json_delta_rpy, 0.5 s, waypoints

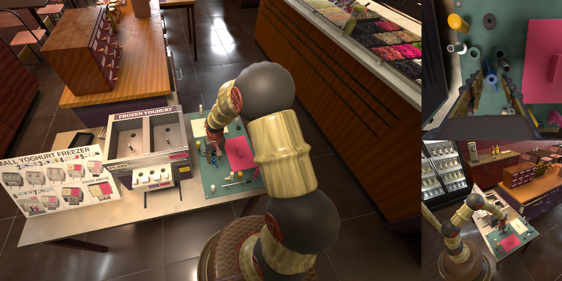R 520 58 50, 0 0 -100, 6 -100 0, 42. Base. Camera 49 177 887, 57 -12 -81, -21 -98 0

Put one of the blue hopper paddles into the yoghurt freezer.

{"arm": {"position": {"x": -0.6, "y": -0.3, "z": -5.5}, "rotation": {"roll": 0.0, "pitch": -0.1, "yaw": 0.0}, "grip": 0.01}, "base": {"forward": 0.1, "left": 0.0, "turn_left": 0.0}}
